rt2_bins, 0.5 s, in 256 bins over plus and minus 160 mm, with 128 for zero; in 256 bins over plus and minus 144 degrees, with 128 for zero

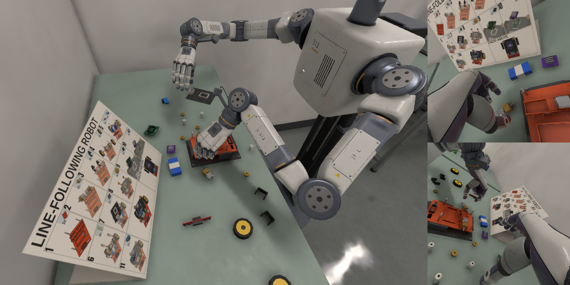R 537 -197 188, 12 32 -94, 35 87 34, 96, tips 15 -12 123, 21 106 124, 4 106 125, -13 107 122, -28 104 102. L 528 93 96, 1 -6 -100, -94 -33 1, 27, tips 15 -18 124, 15 -76 126, 7 -44 74, -10 -41 66, -22 -39 59. Base. Camera 646 549 657, -20 -65 -73, -97 25 4

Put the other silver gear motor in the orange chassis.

0 128 128 128 128 128 128 0 128 128 128 128 128 128 128 128 128 128 128 128 128 128 128 128 151 98 130 129 132 184 128 128 128 128 128 128 128 128 128 128 128 128 128 128 128 128 128 128
